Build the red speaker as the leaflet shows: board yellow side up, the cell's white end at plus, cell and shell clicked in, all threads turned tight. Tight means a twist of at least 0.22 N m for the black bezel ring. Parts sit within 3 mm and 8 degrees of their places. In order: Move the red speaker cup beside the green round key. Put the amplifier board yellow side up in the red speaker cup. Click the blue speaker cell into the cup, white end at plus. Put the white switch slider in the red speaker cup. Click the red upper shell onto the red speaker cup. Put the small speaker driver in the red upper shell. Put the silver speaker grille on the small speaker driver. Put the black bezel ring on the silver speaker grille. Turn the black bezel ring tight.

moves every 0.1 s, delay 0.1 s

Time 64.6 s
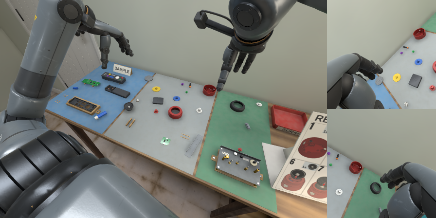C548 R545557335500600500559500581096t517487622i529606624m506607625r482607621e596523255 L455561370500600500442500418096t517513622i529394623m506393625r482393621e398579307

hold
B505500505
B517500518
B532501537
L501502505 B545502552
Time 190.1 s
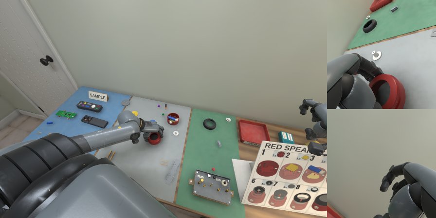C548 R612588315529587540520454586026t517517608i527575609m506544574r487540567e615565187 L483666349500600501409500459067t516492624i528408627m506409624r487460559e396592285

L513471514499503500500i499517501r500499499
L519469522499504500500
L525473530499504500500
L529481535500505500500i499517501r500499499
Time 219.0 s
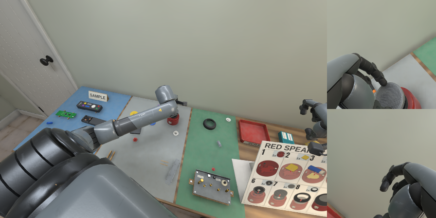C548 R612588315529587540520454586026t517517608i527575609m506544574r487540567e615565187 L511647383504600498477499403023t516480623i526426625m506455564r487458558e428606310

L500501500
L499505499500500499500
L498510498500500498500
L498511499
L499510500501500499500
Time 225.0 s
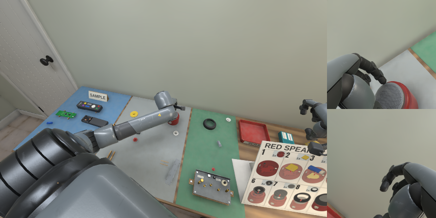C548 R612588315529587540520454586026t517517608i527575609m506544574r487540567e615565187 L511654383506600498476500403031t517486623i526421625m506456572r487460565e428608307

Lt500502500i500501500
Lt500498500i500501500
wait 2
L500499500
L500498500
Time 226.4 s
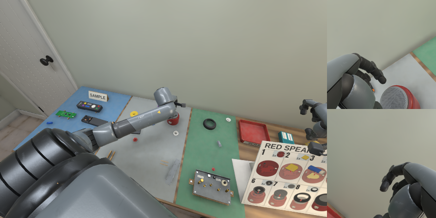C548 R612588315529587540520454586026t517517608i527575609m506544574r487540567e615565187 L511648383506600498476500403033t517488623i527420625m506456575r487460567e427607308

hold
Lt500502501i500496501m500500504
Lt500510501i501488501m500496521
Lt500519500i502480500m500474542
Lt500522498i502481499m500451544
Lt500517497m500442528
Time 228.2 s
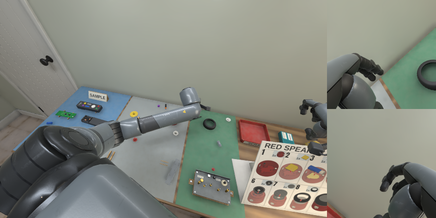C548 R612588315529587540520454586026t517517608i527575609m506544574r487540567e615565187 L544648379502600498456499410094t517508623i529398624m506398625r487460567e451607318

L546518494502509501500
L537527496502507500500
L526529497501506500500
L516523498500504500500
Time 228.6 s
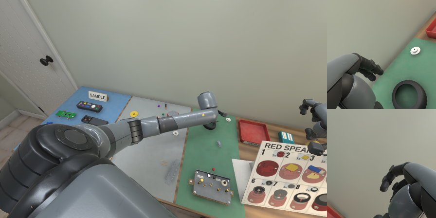C548 R612588315529587540520454586026t517517608i527575609m506544574r487540567e615565187 L564655376500600500445500417094t517508623i529398624m506398625r487460567e468605319

L507514499
L502506500
hold
hold
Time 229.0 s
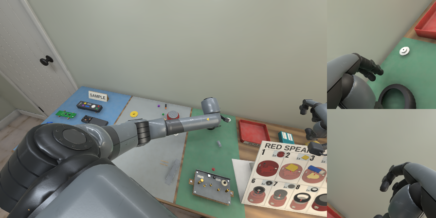C548 R612588315529587540520454586026t517517608i527575609m506544574r487540567e615565187 L569662376499600500442499419094t517508623i529398624m506398625r487460567e474604317

L499501499
L499506498
L499512496e499501499
L500515496
L500514498
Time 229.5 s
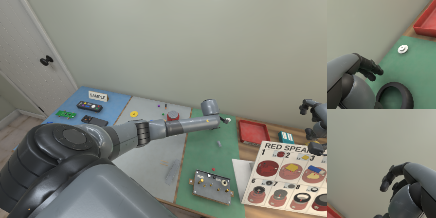C548 R612588315529587540520454586026t517517608i527575609m506544574r487540567e615565187 L569664375499600500442499419094t517508623i529398624m506398625r487460567e473605317

L500512499500501500500
L500509499
L500505500
hold
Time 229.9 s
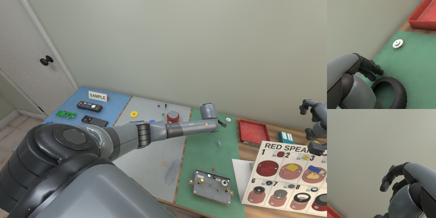C548 R612588315529587540520454586026t517517608i527575609m506544574r487540567e615565187 L569670374499600500441500419094t517508623i529398624m506398625r487460567e474606316

hold
Lt500494501i500504500m500503500
Lt500492501i499506500m500505500
Lm500505500
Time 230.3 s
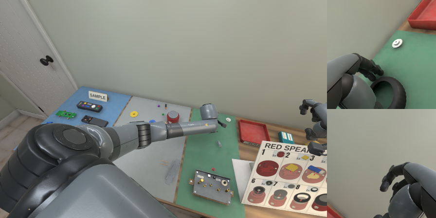C548 R612588315529587540520454586026t517517608i527575609m506544574r487540567e615565187 L569670374500600500441500419090t517506623i528400625m506399624r487460567e474606316

Lt500495500i499505500m500505500
Lt500496500i499506500m500505500
Lt500496500i499506500m500506500
Lt500496500i499506500m500506500
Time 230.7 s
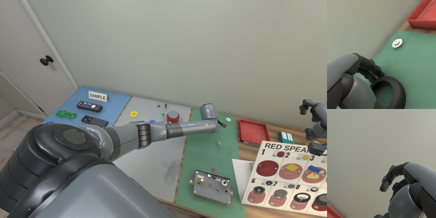C548 R612588315529587540520454586026t517517608i527575609m506544574r487540567e615565187 L569670374500600500441500419076t517499624i528408625m506404624r487460567e474606316

Lt500501500i500501500m500505500
Lm500506500
Lm500505500
Lm500505500
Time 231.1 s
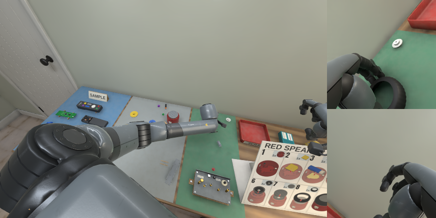C548 R612588315529587540520454586026t517517608i527575609m506544574r487540567e615565187 L569670374500600500441500419074t517500624i528409624m506409624r487460567e474606316

Lt500494500i500504500m500502500
Lt500482501i499509501m500507500r500500498
Lt501471499i499514500m500512499r500500497
Lt502469498i499515500m500514498
Lt502470498i499516500m500515498r500500497
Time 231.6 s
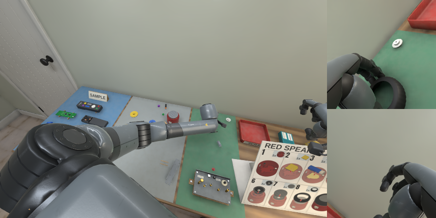C548 R612588315529587540520454586026t517517608i527575609m506544574r487540567e615565187 L569670374500600500441500419070t516497624i527410625m506411624r487460564e474606316

Lm500516498r500500497
hold
Li499516499r500500497
L499499500
L499493500500499500500
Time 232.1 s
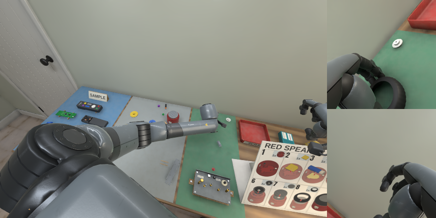C548 R612588315529587540520454586026t517517608i527575609m506544574r487540567e615565187 L569670374500600500441500419070t516497624i527411625m506411624r487460561e474606316

L498484500500498500500m500515498r500499497
L492475501500494500500
L483470502500488500500
L472465504500480500500
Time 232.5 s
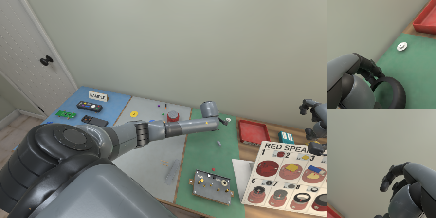C548 R612588315529587540520454586026t517517608i527575609m506544574r487540567e615565187 L567664374500600500445500416069t516497624i527411625m506411624r487459558e472606316

L464464504500473500500t503470498r500498499
L457471506500469500500
L454480506500466500500e488506495
L452489507500464501500e491506494
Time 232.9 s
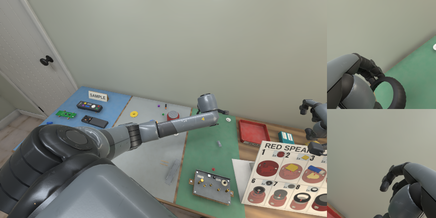C548 R612588315529587540520454586026t517517608i527575609m506544574r487540567e615565187 L553650377501600500479500402069t516497624i527411625m506411624r486457556e464609315

L450496508500463501500e495506492
L449499508500462501500e497506491
L450501507500462501500e499505493
L453503507500464501500
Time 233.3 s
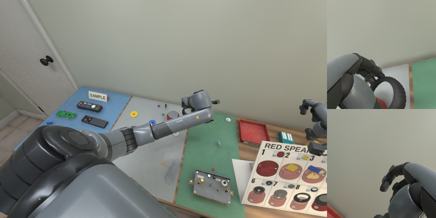C548 R612588315529587540520454586026t517517608i527575609m506544574r487540567e615565187 L531647380500600500532500405069t516497624i527411625m506411624r486457556e461611312

L458505506500468501500
L469506505500476501500
L481507503500484501500
L491505501500492501500
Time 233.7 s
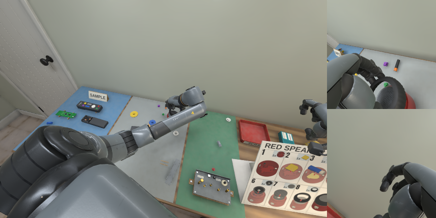C548 R612588315529587540520454586026t517517608i527575609m506544574r487540567e615565187 L514648382500600501571500430069t516497624i527411625m506411624r486457556e461613309

hold
hold
hold
L501506500
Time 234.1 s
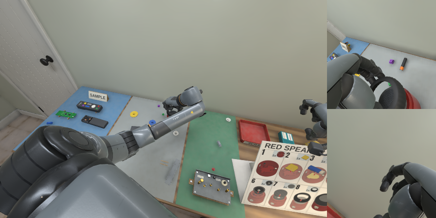C548 R612588315529587540520454586026t517517608i527575609m506544574r487540567e615565187 L511650383499600500576501435069t516497624i527411625m506411624r486457556e462613309

L501511499499500500500
L501512499
L501510499
L501509499
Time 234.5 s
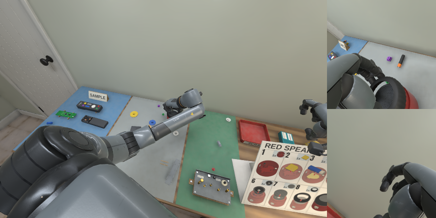C548 R612588315529587540520454586026t517517608i527575609m506544574r487540567e615565187 L512654382499600500576501435069t516497624i527411625m506411624r486457556e462613309

L500508500
L500506500
L500505500
hold
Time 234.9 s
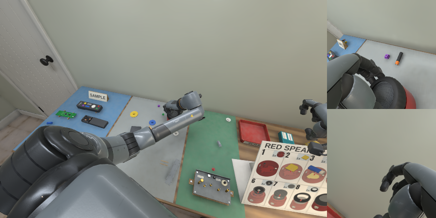C548 R612588315529587540520454586026t517517608i527575609m506544574r487540567e615565187 L512657382499600500576501435069t516497624i527411625m506411624r486457556e463614308

hold
hold
L500506498500509500500t504464495i499519499m500518497
L501508497500521500500t505451490i498525498m500524495
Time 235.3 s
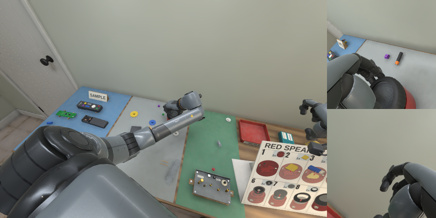C548 R612588315529587540520453586026t517517608i527575609m506544574r487540567e615565187 L512657383499600500575501434069t516497624i527411624m506411624r486457556e463614308

L500509497500535500500t505450489i498526497m500525495e459502497
L500509497499547500500t504450489i498527497e446497498
L499509497499553500500e442492499
L499510497499555500500e444485501
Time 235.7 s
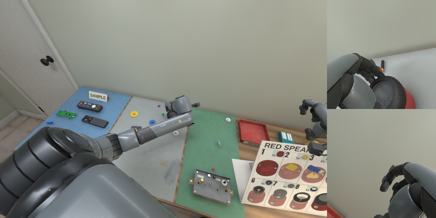C548 R612588315529587540520453586026t517517608i527575609m506544574r487540567e615565188 L512657383500600501528501404068t517496624i527410624m506411624r486457556e447614308

L499510496499555501500e449478506
L498510496499555501500
L498510496499555500500
L498511496499554500500
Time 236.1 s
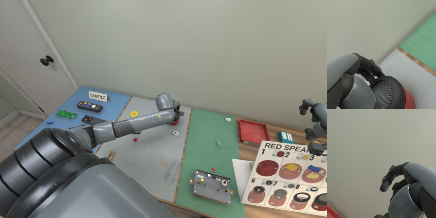C548 R612588315529587540520453586026t517517608i527575609m506544574r487540567e615565187 L512657383500600502450501413068t516495624i527410624m506410624r486457556e426605312

L497511497498549500500
L496511498498543501500
L496511498499541501500
L496511499499540501500
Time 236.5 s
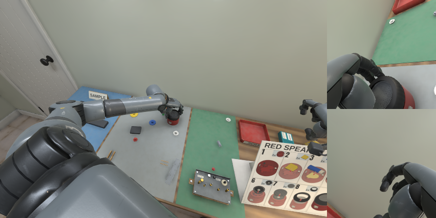C548 R612588315529587540520453586026t517517608i527575609m506544574r487540567e615565187 L512657383500600502406501466068t515495624i527411624m506410624r486457556e420587324

L496510499498540501500
L496510499498545501500
L497510500499551500500t507451489i498528497
L497509500499552500500
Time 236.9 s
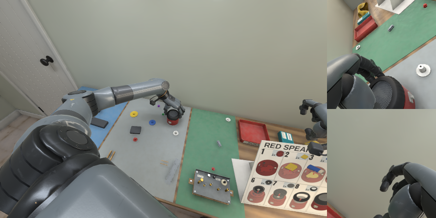C548 R612588315529587540520453586026t517517608i527575609m506544574r487540567e615565188 L512657383501600502404500528068t516495624i527411624m506410624r486457556e429583331

L498508500499550501500t504452490i498526498m500524495
L499506499499539502500t501476499i499512500m500512499
L499503498499523501500t499500500i500500501m500500501
L499502498499510501500t500501500i500499500m500499500
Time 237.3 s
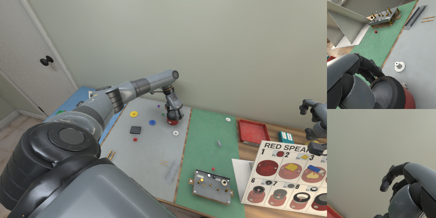C548 R612588315529587540520453586026t517517608i527575609m506544574r487540567e615565187 L512657382501600501439500579069t516497624i527411624m506411624r486457556e449583336

L499502498t500501500i500498500m500498500
Lt500501500i500498500m500498500
L499500499500501500500t500501500i500496500m500497500
L500499500500499500500t501507500i501492500m500491500r500502504
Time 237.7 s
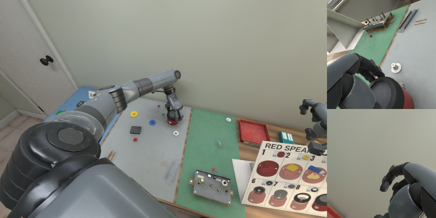C548 R612588315529587540520454586026t517517608i527575609m506544574r487540567e615565187 L512657382501600500443501582075t515500624i528408625m506408624r486457556e452583336

L500499500500496500500t502508500m500493500r500501505
L500497500500484500500t501505500r500501505
L500495500500469500500r500501506
L499494500500456501500t500498500i500501500r500501505e449498489
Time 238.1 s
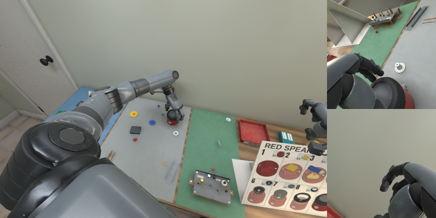C548 R612588315529587540520454586026t517517608i527575609m506544574r487540567e615565187 L512657382500600500430500571090t517507624i528401625m506401624r487458561e448583336

L498494499500449500500r500501504e446495486
L499495499500449500500r500501502e451491484
L500496499500453499500
L502498498500456499500r500500501e471501483
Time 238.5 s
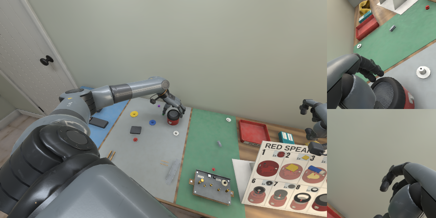C548 R612588315529587540520453586026t517517608i527575609m506544574r487540567e616565187 L512654382498600500400498508087t517505624i528402625m506401624r487460566e428581331

L503499498500457499500e480522475
L503499499500457499500e490534472
L501499500501454499500
L501499501501449500500
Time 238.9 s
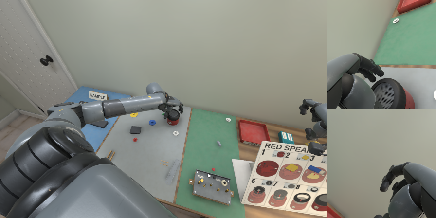C548 R612588315529587540520454586026t517517608i527575609m506544574r487540567e615565187 L512654382500600499416499446087t517505624i528402625m506401624r487460567e419588322

L501500501501446500500
L501499501501445500500
L501499501501445501500
L501499502501445501500
